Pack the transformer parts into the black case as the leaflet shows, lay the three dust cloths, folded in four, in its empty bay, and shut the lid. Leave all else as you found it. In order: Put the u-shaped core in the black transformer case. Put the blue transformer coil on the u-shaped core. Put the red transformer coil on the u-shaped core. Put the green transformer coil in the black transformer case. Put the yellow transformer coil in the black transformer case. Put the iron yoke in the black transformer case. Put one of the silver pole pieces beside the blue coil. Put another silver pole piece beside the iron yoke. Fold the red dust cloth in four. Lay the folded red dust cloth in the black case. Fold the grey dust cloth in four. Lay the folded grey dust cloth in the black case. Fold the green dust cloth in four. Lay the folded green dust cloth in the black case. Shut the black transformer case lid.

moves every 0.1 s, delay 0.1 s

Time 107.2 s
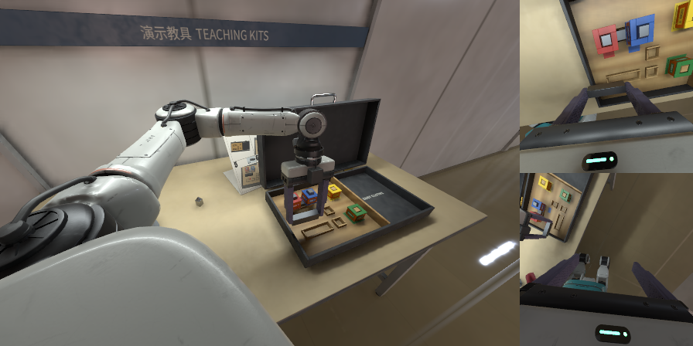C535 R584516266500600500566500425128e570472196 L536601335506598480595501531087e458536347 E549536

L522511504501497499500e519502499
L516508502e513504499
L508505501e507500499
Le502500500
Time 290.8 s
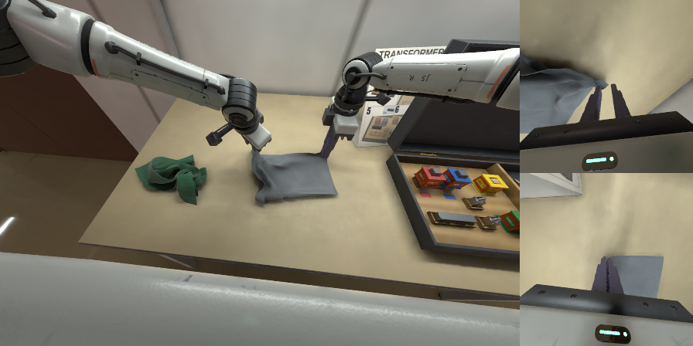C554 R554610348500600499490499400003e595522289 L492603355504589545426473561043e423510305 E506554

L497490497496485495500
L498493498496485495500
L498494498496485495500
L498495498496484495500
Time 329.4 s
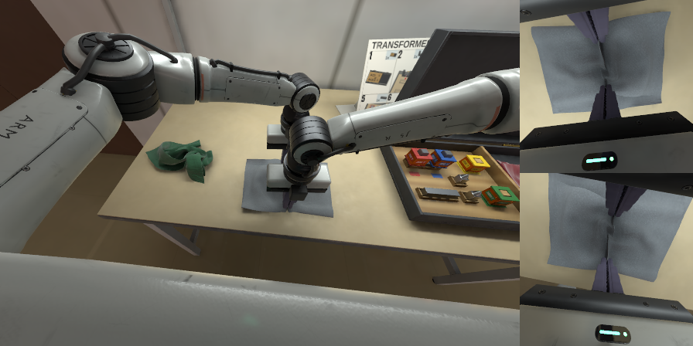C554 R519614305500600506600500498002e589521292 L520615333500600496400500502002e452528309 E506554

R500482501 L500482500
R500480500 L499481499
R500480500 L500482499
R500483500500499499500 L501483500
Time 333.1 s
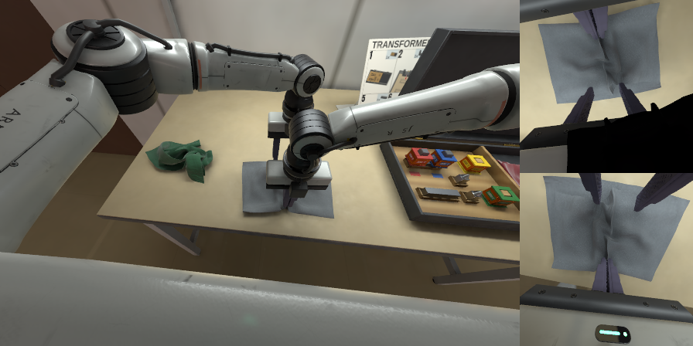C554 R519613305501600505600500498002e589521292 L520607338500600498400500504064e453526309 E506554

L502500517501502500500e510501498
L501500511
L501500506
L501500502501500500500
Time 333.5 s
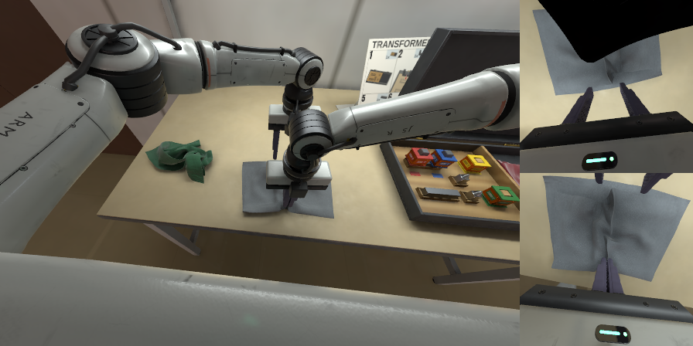C554 R519613305501600505600500498002e589521292 L521607343500600499400500506064e456526308 E506554

hold
hold
L500505501500497500493
L501511502500495500500
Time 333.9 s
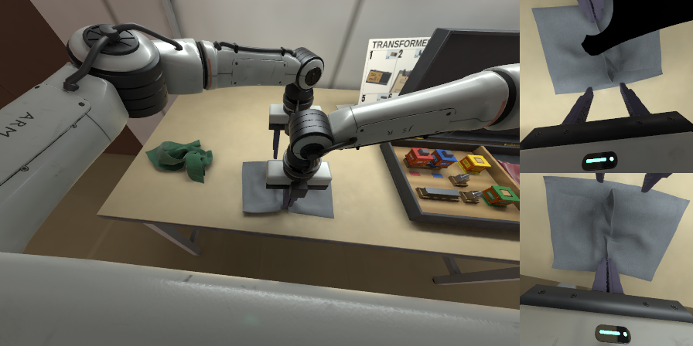C554 R519613305501600505600500498002e589521292 L521608344500600500400500504064e456527308 E506554

L501513502500494500500
L501512502500493500500
L501512502500493500500
L501511502500494500495
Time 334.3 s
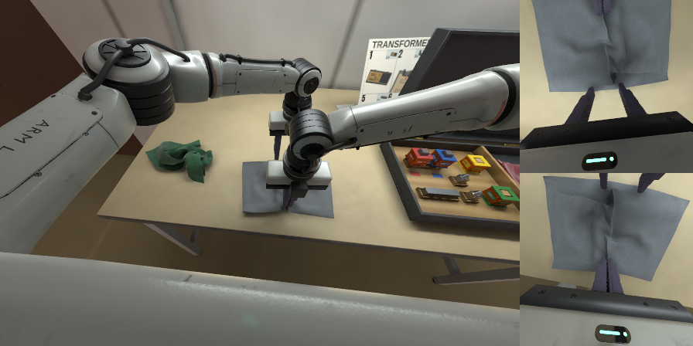C554 R519613305501600505600500498002e589521292 L522614345500600499400500494057e458530308 E506554

L501506501500496500500
L500502500
hold
hold
hold
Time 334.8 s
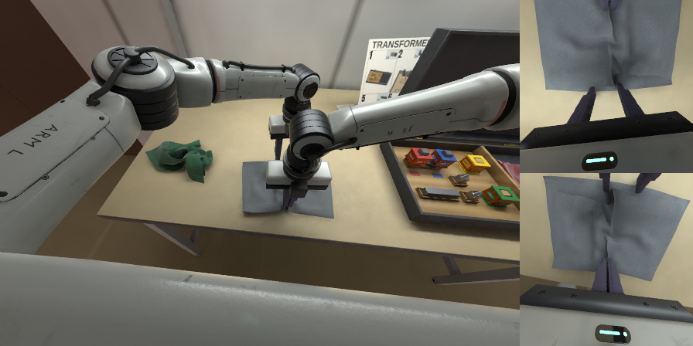C554 R519613305501600505600500498002e589521292 L522615345500600499400500490052e459531308 E506554

hold
L500502500
L500503500
hold
L500504500
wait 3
L499504500500500500493
hold
hold
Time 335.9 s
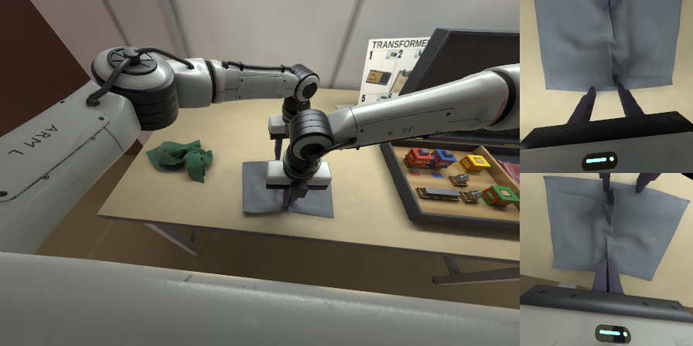C554 R519613305501600505600500498002e589521292 L522615345501600499400501490052e458532308 E506554

hold
hold
hold
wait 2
L500504500500500501493
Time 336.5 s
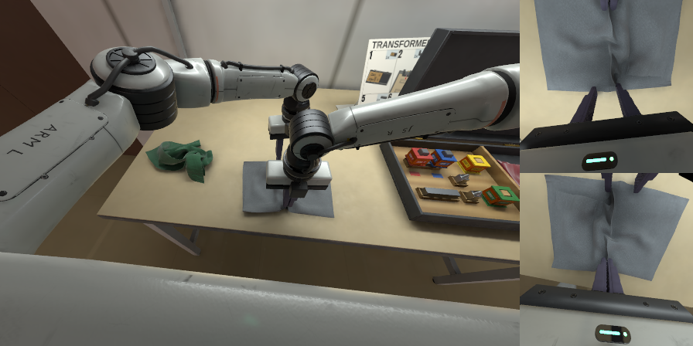C554 R519613305501600505600500498002e589521292 L522615345501600499400501490045e458532308 E506554

hold
L499505500500500501493
hold
L499504500500500501493
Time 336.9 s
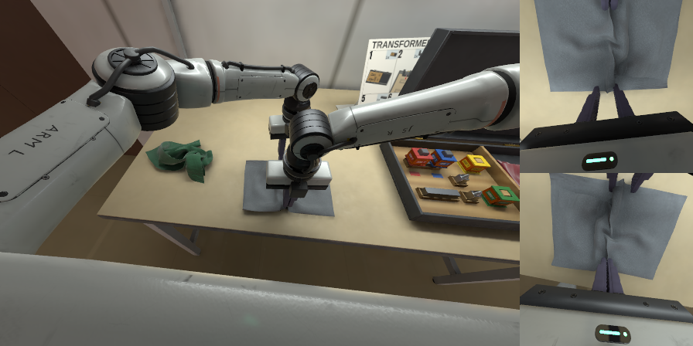C554 R519613305501600506600500498002e589521292 L522615345501600499400501490032e458532308 E506554

hold
L499505500501500501493
hold
L498505499500500501493
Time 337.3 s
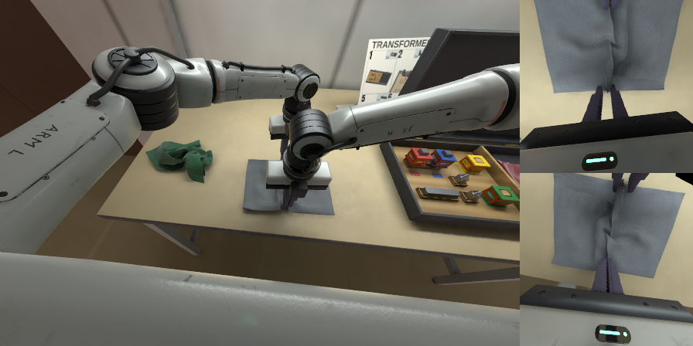C554 R519613305501600506600500498002e589521292 L522615345501600500400501490018e458531308 E506554

hold
L499505499500500501496
L499504500
L500504500500500500497
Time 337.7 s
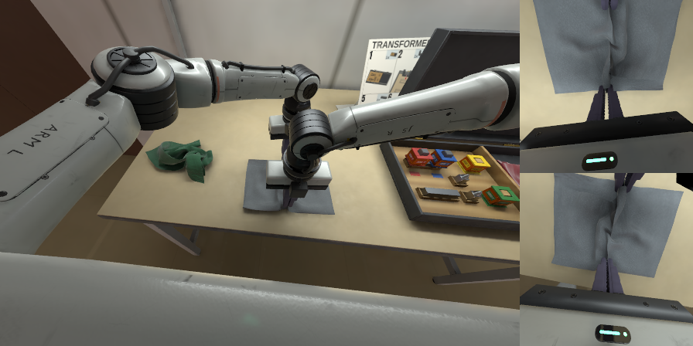C554 R519613305501600505600500498002e589521292 L522615345500600500400500490007e459531308 E506554

L500505499
L500504499500500500497
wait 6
L500505499
hold
L500504499
hold
hold
R500495500 L500499499499502501500
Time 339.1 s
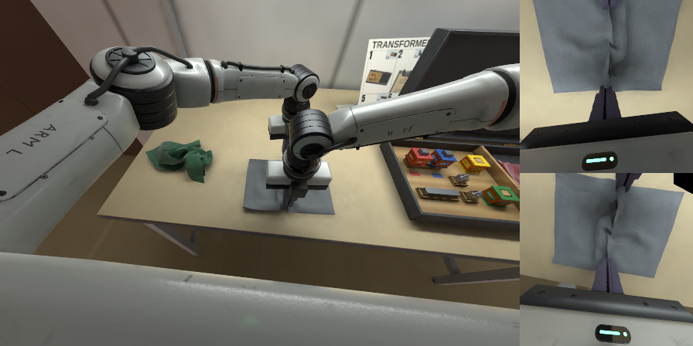C554 R519613305501600505600500498002e589521292 L522615345501600500401501490003e458531308 E506554

R501489500 L500492498499503501500
R501483500499501500500 L500484498500503500500
R500479499498501500500e504486496 L500478499500504500500
R500477500 L500476499500504500500
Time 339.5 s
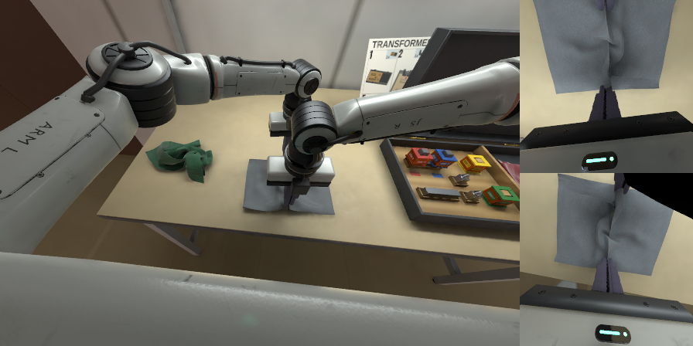C554 R519607305500600505600500497002e590517290 L521610344500600500400500494003e457528308 E506554

R500478500 L500477500
R500478500499500500500 L499477500500501501500
R500478500 L499477500500502501500
R501478500499501500500 L500476500e500486498
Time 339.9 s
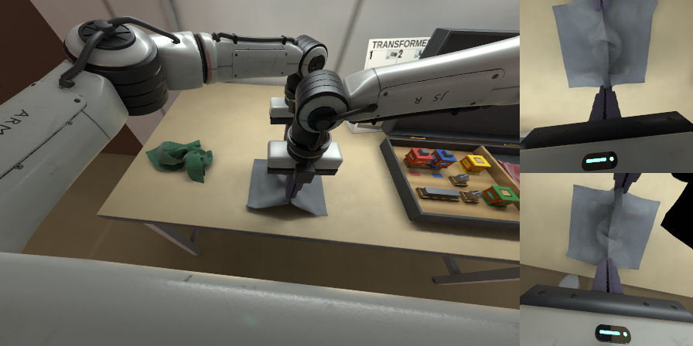C554 R519597305500600503600500497002e591512288 L521600344499600500400499498003e457523308 E506554

R500478500 L500477500499501500500e500486497
R500478500 L500477500499501500500e501487497
R500478500 L500477500500502500500
R500478500499501500500 L500477500
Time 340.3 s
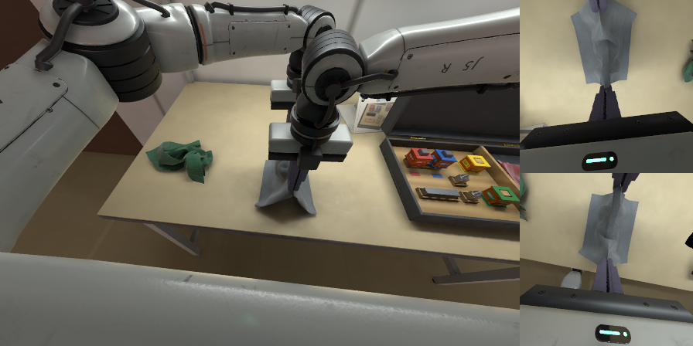C554 R519587305500600503600500496002e592508287 L521590344500600499400500500003e457517307 E506554

R500478500 L500477500500501500500
R500478500 L500477500500501500500
R500478500 L500477499500502500500
R500478500 L500477499
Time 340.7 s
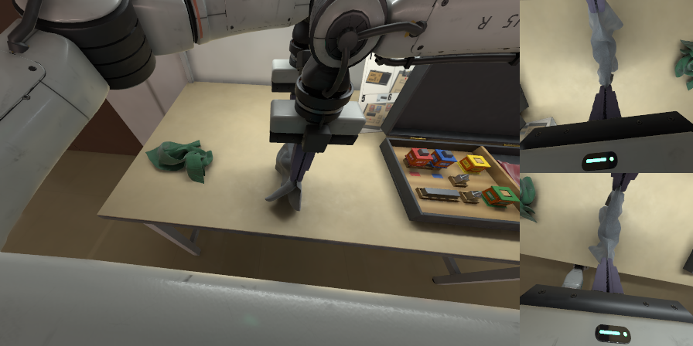C554 R519577305500600502600500495002e592504285 L521579344500600500400500502003e457513306 E506554

R500478500499501500500e499489495 L500477500500501501500
R500478500e499489495 L500477500500502500500
R500478500499500500500e499491496 L500478500500502500500
R500480500e499491496 L500479500
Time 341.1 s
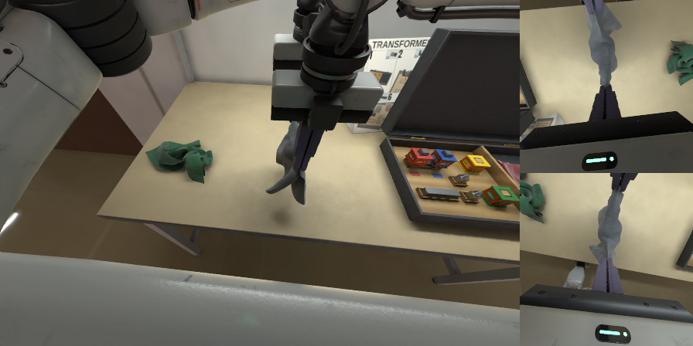C554 R519567305500600501600500495002e591499283 L521569344500600500400500504003e459509304 E506554

R500482500 L501482500500501500500
R500486500 L500485500
R500490500 L500489500500501500500
R500494500 L500494500
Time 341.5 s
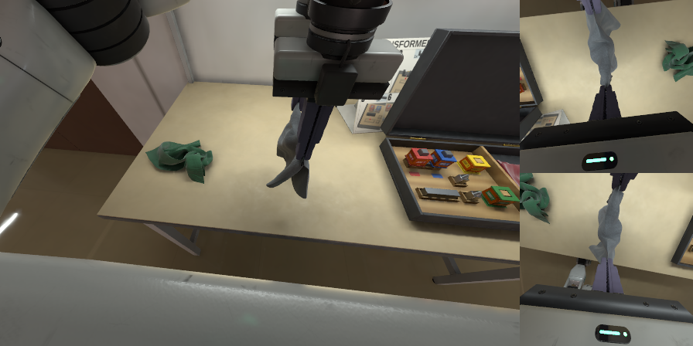C554 R519560305500600501600500495002e591497282 L521561344500600500400500505003e460506303 E506554

hold
hold
hold
hold
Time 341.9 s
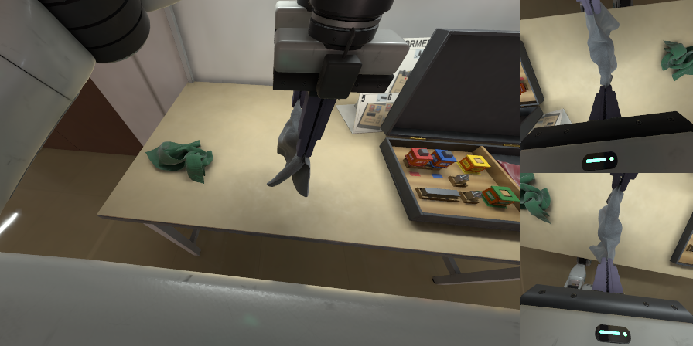C554 R519559305500600501600500495002e591496282 L521560344500600500400500506003e461506302 E506554

hold
hold
hold
hold
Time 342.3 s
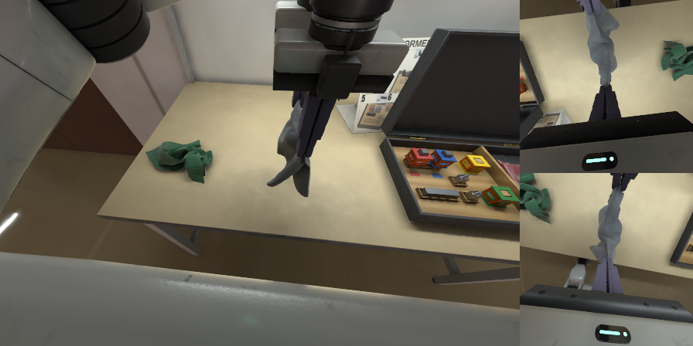C554 R519559305500600501600500495002e591496282 L521560344500600500400500506003e461506302 E506554

hold
hold
hold
hold
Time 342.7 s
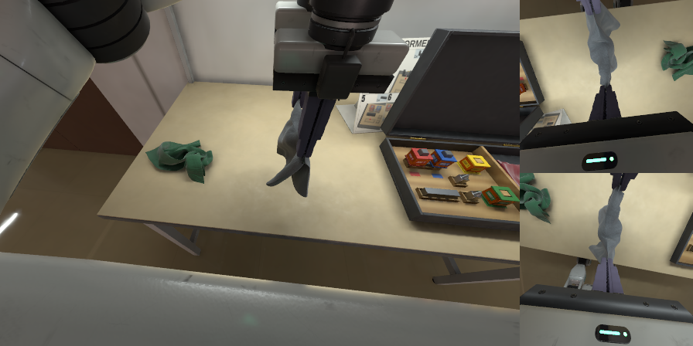C554 R519559305500600501600500495002e591496282 L521561344500600500400500506003e461506302 E506554

hold
hold
hold
hold
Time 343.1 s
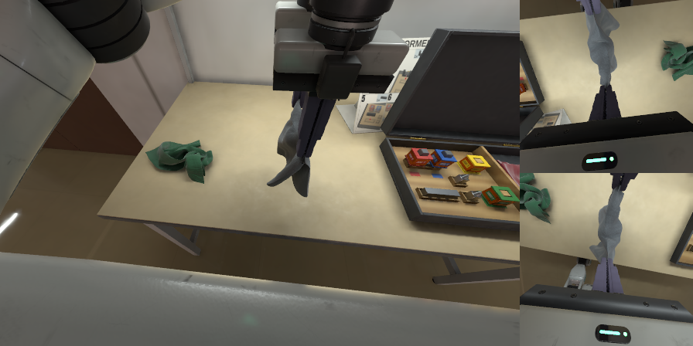C554 R519559305500600501600500495002e591496282 L521561344500600500400500506003e461506302 E506554

hold
hold
hold
hold
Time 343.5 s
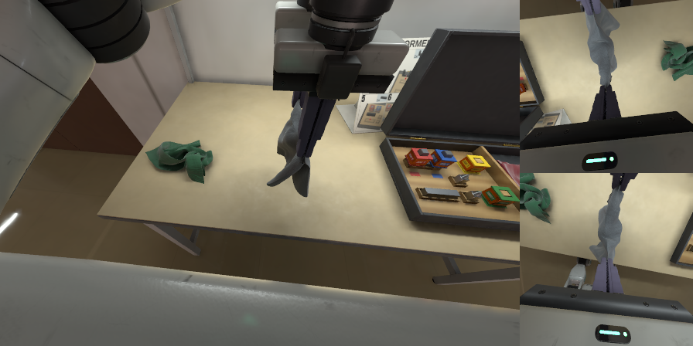C554 R519559305500600501600500495002e591496282 L521561344500600500400500506003e461506302 E506554

hold
hold
hold
hold
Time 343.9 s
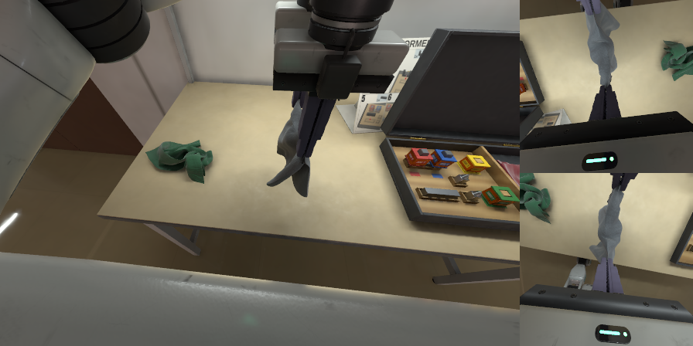C554 R519559305500600501600500495002e591496282 L521561344500600500400500506003e461506302 E506554

hold
hold
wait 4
B500500498
B501500492
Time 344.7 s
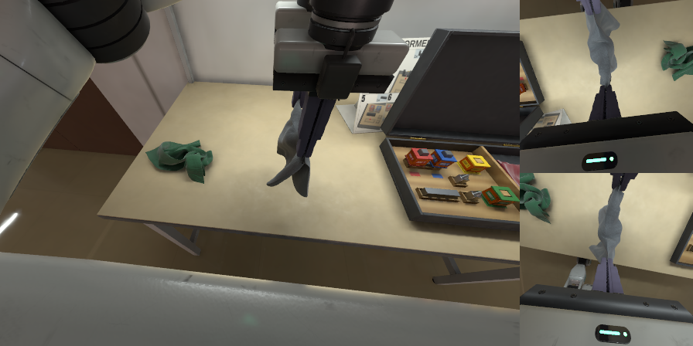C554 R519559305500600501600500495002e591496282 L521561344500600500400500506003e461506302 E506554

B501500485
B501500478
B501500472
B501500465
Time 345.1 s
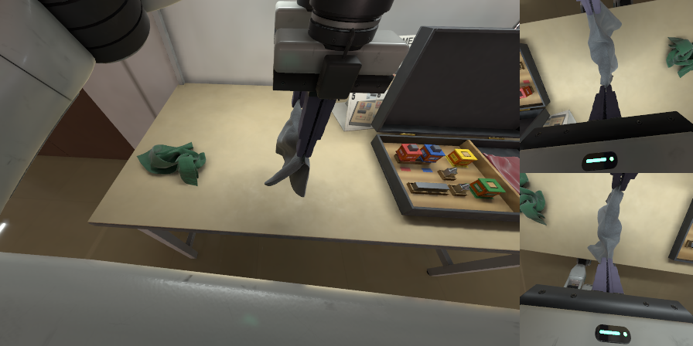C554 R519559305500600501600500495002e591496282 L521560344500600500400500506003e461506302 E506554

R501500500499501500500 L501500500 B501500459
B502500453
B502500448
B502500442
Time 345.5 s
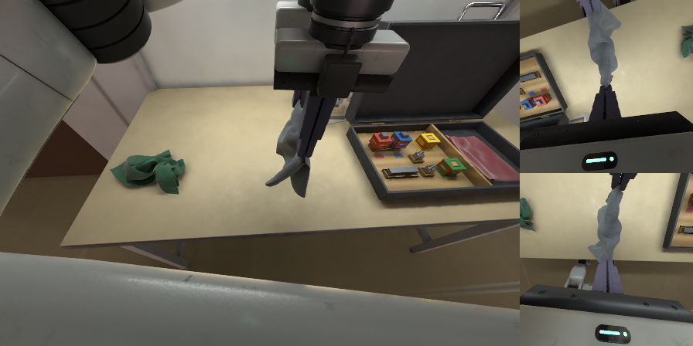C554 R519559305500600500600500494002e591497282 L522561344500600500400500506003e461506302 E506554

B502500437
L501500500 B502500433
L501500500 B502500430
B503499426
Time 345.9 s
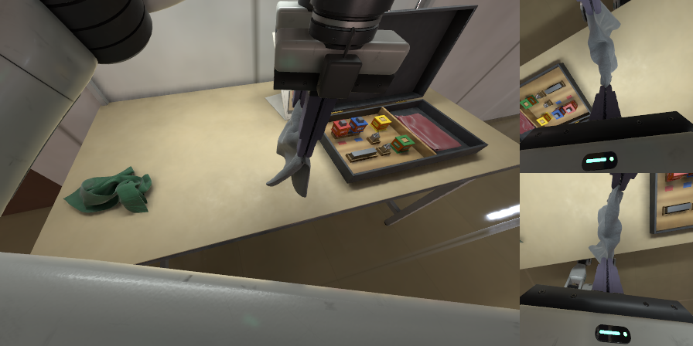C554 R519559305500600500600500494002e591497282 L522561344500600500400500506003e461506302 E506554

B503499423
R501500500 B503500421
B502500420
B502500419
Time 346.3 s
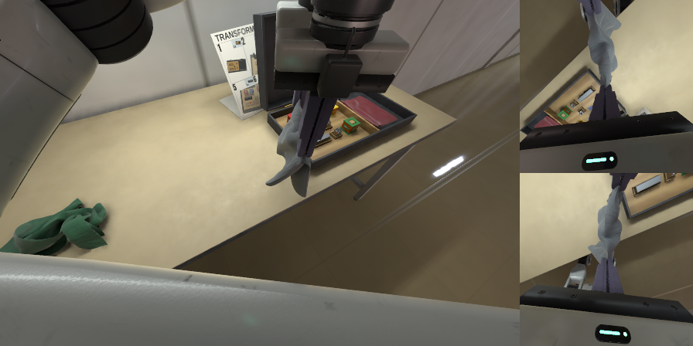C554 R520559305500600500600500494002e591497282 L522561344500600500400500506003e461506302 E506554

B503500418
B503500417
B503500418
B503500420
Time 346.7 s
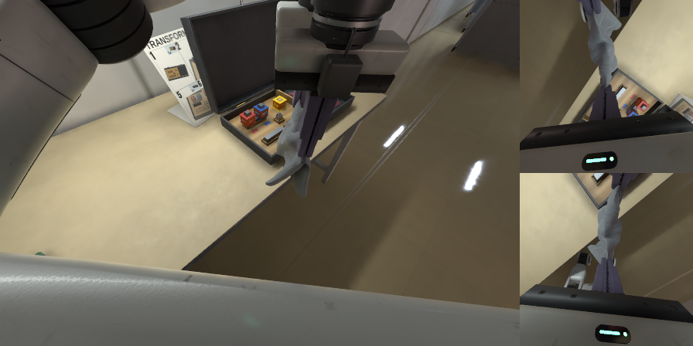C554 R520559305500600500600500494002e591497282 L522561344499600500400499506003e461506302 E506554

B503500422
B503500425
B502499427
B502499431
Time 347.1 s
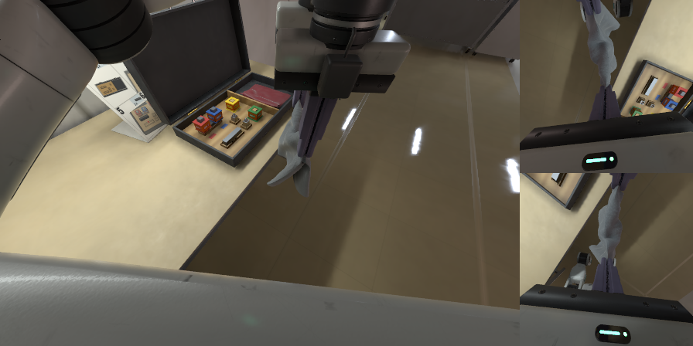C554 R520559305500600500600500494002e591497282 L522561344500600500400500506003e461506302 E506554

B502500435
B502500439
R499500500 B502500444
B502500450
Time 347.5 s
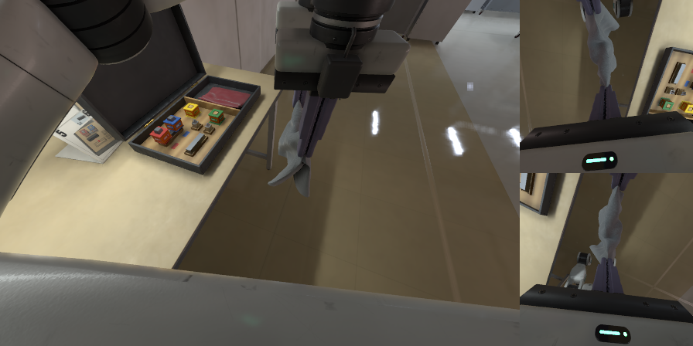C554 R519559305500600500600500494002e591497282 L522561344500600500400500506002e461506302 E506554

B502500455
R499500500 L499500500 B501500461
L499500500 B501500468
B501500474
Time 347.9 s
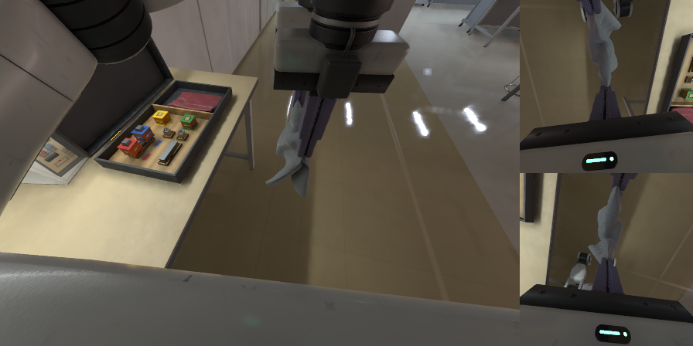C554 R519559305500600500600500494002e591497282 L522561344500600500400500506002e461506302 E506554

B501500481
B500500488
R499500500 L499500500 B500500494
B504500499
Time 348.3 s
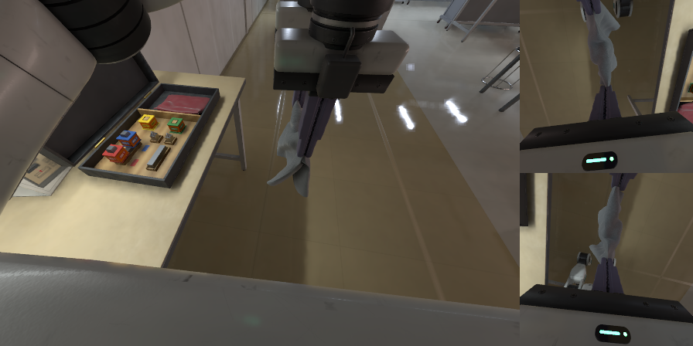C554 R519559305500600500600500494002e591497282 L521561344500600500400500506002e461506302 E506554

B512500501
B521500500
B530500500
B539500500
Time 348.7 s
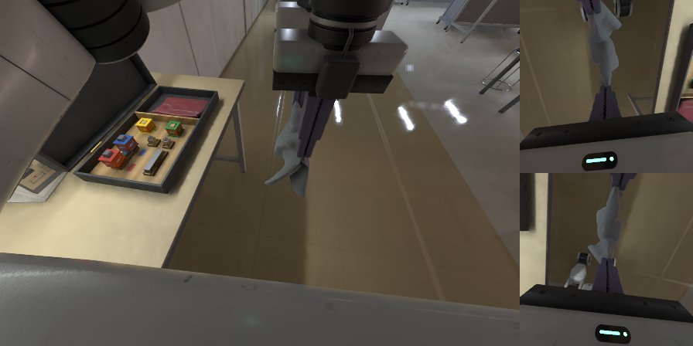C554 R519559305500600500600500494002e590497282 L521560344500600500400500506002e460506303 E506554

B547500500
B553500500
B559500500
B563500500
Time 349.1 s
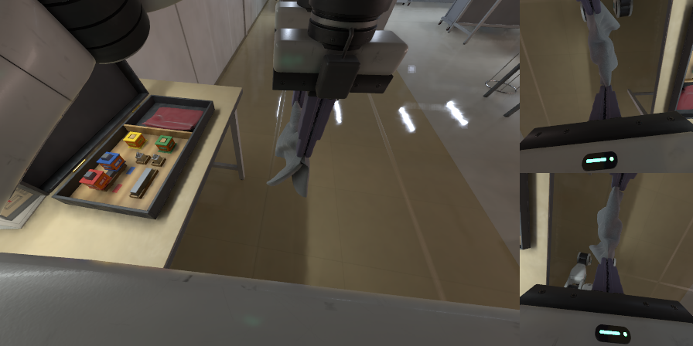C554 R519559305500600500600500494002e591497282 L521560344500600500400500506002e461506303 E506554

B565500500
B567500501
B567500501
B566500500
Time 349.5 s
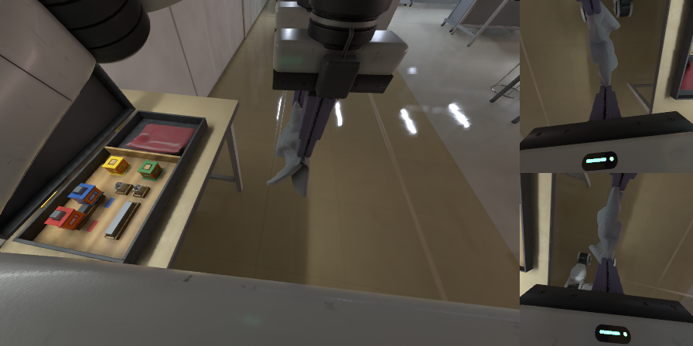C554 R519559305500600500600500494002e591497282 L521561344500600500400500506002e461506302 E506554

B563500500
B559500500
B554500500
B549500500
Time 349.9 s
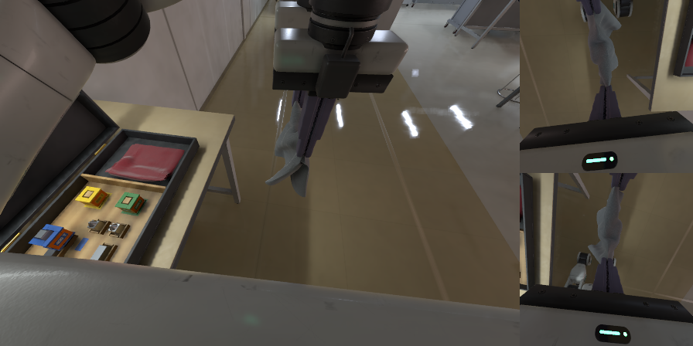C554 R519559305500600500600500494002e591497282 L521561344500600500400500506002e461506302 E506554

B541500501
R500499499501500500500 B533500501
B524500500
R500499499 B515500500
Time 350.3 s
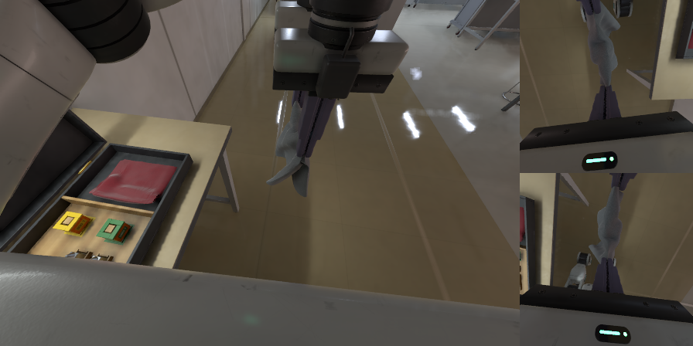C554 R519559304500600500600500494002e591496281 L521561344500600500400500506002e461506302 E506554

hold
B501500505
B500500515
B502500526
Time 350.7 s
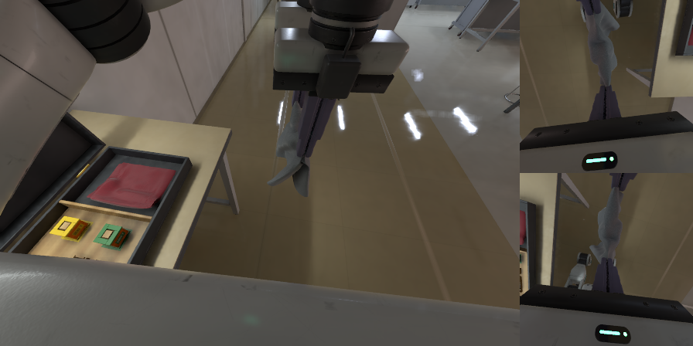C554 R519559305500600501600500494002e591497282 L521560344500600500400500506002e460506303 E506554

R499501501 L498500501 B503500536
B504500545
R499500500 L499500500 B504500554
B505501561
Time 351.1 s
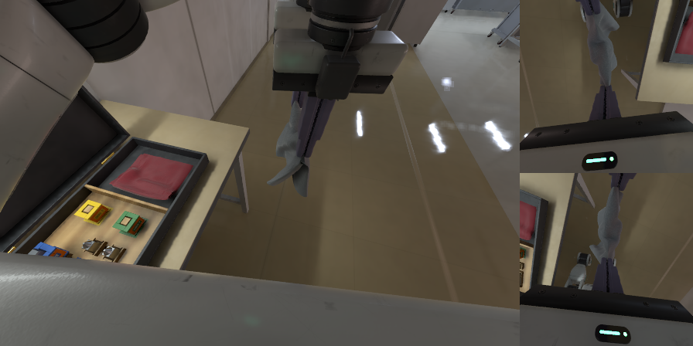C554 R519559305500600500600500494002e590497282 L521560344500600500400500506002e460506303 E506554

B505501567
R499500500500499500500 L499500500 B505500572
B505500576
B506500577
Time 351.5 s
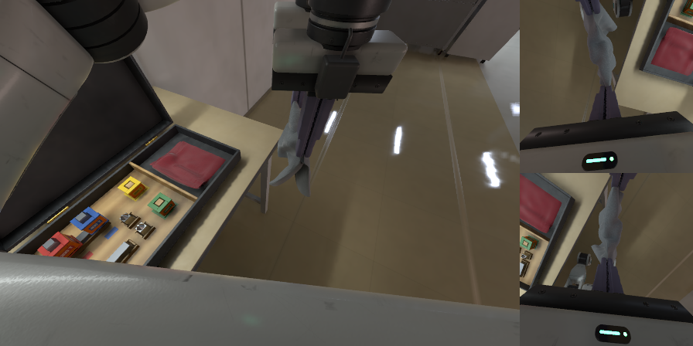C554 R519559305500600500600500495002e590497282 L521561344500600500400500506002e460506303 E506554

B506500577
B505501576
B505501573
B505500568
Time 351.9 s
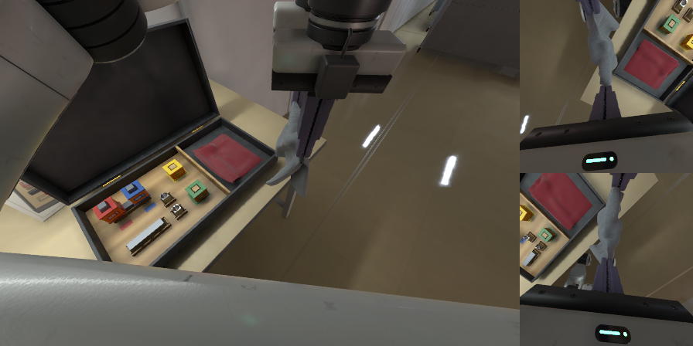C554 R519559305500600500600500495002e590497282 L521561344500600500400500506002e460506303 E506554

L500500500500499501500 B504500563
L501500500 B504500556
B504500548
B503500539
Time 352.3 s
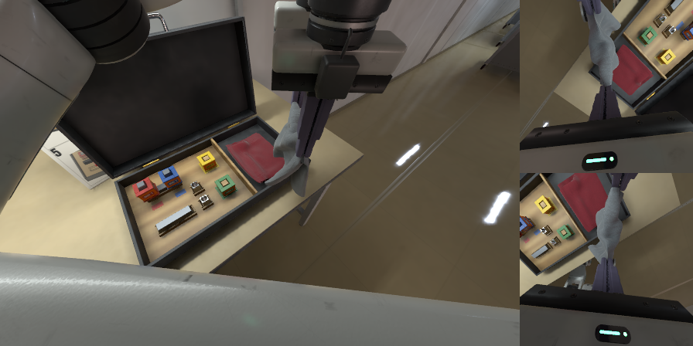C554 R519559305500600500600500495002e590497282 L521561344499600500400499505002e461506302 E506554

R501500500 B502500530
B501500519
L501500500500500500500 B500500508
R501500500 L502500500
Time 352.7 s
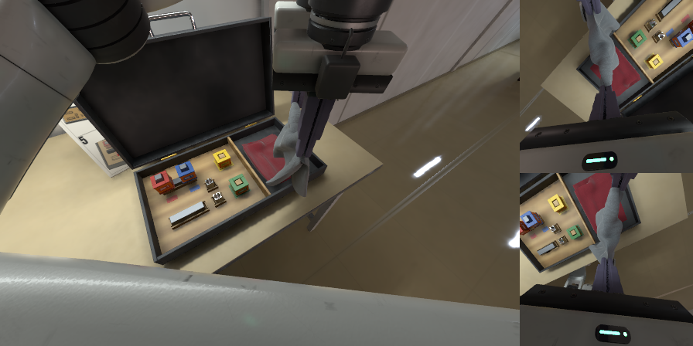C554 R519559305500600500600500495002e591497282 L521561344499600500400499505002e461506302 E506554

hold
L500500500500500500500
R500500500
hold
